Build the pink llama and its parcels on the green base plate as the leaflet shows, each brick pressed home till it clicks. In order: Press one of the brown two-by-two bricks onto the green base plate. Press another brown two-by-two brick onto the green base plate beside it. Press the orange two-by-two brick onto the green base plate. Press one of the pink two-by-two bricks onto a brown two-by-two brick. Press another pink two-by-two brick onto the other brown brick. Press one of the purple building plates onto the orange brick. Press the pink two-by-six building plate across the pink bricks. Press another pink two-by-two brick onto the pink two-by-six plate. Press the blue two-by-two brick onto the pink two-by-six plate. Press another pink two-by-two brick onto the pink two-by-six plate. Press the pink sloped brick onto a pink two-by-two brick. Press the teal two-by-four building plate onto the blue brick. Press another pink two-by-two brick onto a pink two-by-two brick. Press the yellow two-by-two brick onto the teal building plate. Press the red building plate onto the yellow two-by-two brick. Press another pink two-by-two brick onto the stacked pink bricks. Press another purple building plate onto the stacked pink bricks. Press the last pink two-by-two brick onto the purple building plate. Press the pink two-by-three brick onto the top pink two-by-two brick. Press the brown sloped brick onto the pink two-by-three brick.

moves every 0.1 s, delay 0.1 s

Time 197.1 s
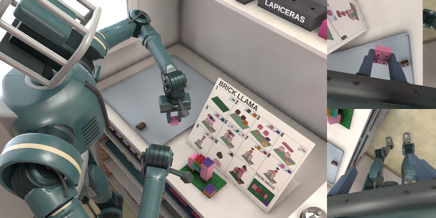C545 R485731400494596527492527404110e471704316 L501749478499600509402500482030e470680539

L513489445499481500500
L523490449499481500500
L533492454500481500500
L540494460500482500500
L544497464500483499500
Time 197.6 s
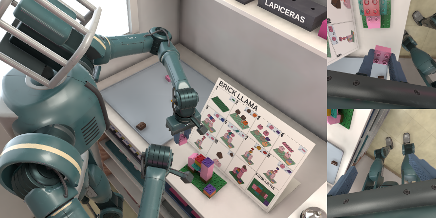C545 R485731400494596527492527404110e471704316 L509744451495600508413500450030e489685518

L544502467499486499500
L539508473499490499500
L526513483
L513513493500498499500
L505508499
